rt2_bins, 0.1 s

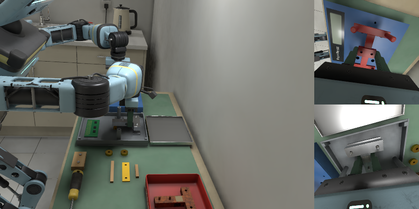R 533 1 855, 0 0 -100, -1 -100 0, 25. L 482 271 916, 1 0 -100, 100 -1 1, 50. Base. Camera 465 -927 1393, 16 89 -43, 99 -14 9

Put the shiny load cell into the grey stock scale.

0 128 128 126 128 128 128 254 128 128 128 128 128 128 163 128 128 128
